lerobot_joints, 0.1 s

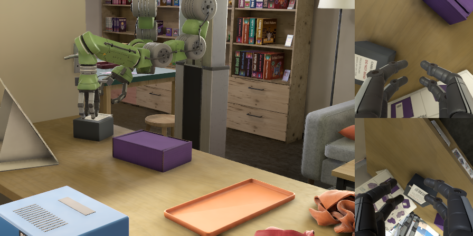R joints -49 -40 46 110 121 103 46, 398 -6 891, 64 5 -77, -64 59 -50, 51, tips 19 -40 147, 18 27 146, -18 29 147, -18 -29 147. L joints 1 15 55 37 129 135 -4, 597 204 885, 0 0 -100, 68 74 0, 23, tips 19 20 147, 18 -19 147, -18 -20 146, -18 20 147. Torso joints 689. Base. Camera 1376 1703 1283, -60 -76 -24, -79 62 2
{"right_j1.pos": -49.1, "right_j2.pos": -40.1, "right_j3.pos": 46.4, "right_j4.pos": 109.7, "right_j5.pos": 120.6, "right_j6.pos": 103.5, "right_j7.pos": 46.4, "right_grip.pos": 40, "right_thumb_x.pos": 18.7, "right_thumb_y.pos": -39.5, "right_thumb_z.pos": 146.7, "right_index_x.pos": 18.4, "right_index_y.pos": 27.4, "right_index_z.pos": 146.4, "right_middle_x.pos": -18.4, "right_middle_y.pos": 28.9, "right_middle_z.pos": 146.6, "right_ring_x.pos": -18.4, "right_ring_y.pos": -28.8, "right_ring_z.pos": 146.6, "left_j1.pos": 0.6, "left_j2.pos": 14.6, "left_j3.pos": 54.8, "left_j4.pos": 36.8, "left_j5.pos": 129.4, "left_j6.pos": 135.1, "left_j7.pos": -3.7, "left_grip.pos": 18, "left_thumb_x.pos": 18.5, "left_thumb_y.pos": 19.6, "left_thumb_z.pos": 146.5, "left_index_x.pos": 18.4, "left_index_y.pos": -19.3, "left_index_z.pos": 146.7, "left_middle_x.pos": -18.4, "left_middle_y.pos": -19.6, "left_middle_z.pos": 146.5, "left_ring_x.pos": -18.4, "left_ring_y.pos": 19.5, "left_ring_z.pos": 146.8, "t1.pos": 688.9, "forward.pos": 0.0, "left.pos": 0.0, "turn_left.pos": 0.0}

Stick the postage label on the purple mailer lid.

{"right_j1.pos": -50.7, "right_j2.pos": -41.7, "right_j3.pos": 43.3, "right_j4.pos": 111.5, "right_j5.pos": 122.2, "right_j6.pos": 94.8, "right_j7.pos": 44.8, "right_grip.pos": 29, "right_thumb_x.pos": 18.7, "right_thumb_y.pos": -27.5, "right_thumb_z.pos": 146.7, "right_index_x.pos": 18.4, "right_index_y.pos": 22.3, "right_index_z.pos": 146.3, "right_middle_x.pos": -18.4, "right_middle_y.pos": 20.9, "right_middle_z.pos": 146.6, "right_ring_x.pos": -18.4, "right_ring_y.pos": -20.7, "right_ring_z.pos": 146.6, "left_j1.pos": 0.8, "left_j2.pos": 13.5, "left_j3.pos": 57.8, "left_j4.pos": 34.2, "left_j5.pos": 130.9, "left_j6.pos": 133.2, "left_j7.pos": -21.7, "left_grip.pos": 19, "left_thumb_x.pos": 18.5, "left_thumb_y.pos": 20.0, "left_thumb_z.pos": 146.9, "left_index_x.pos": 18.4, "left_index_y.pos": -19.8, "left_index_z.pos": 146.9, "left_middle_x.pos": -18.4, "left_middle_y.pos": -20.0, "left_middle_z.pos": 146.8, "left_ring_x.pos": -18.4, "left_ring_y.pos": 19.9, "left_ring_z.pos": 147.0, "t1.pos": 688.9, "forward.pos": 0.0, "left.pos": 0.0, "turn_left.pos": 0.0}
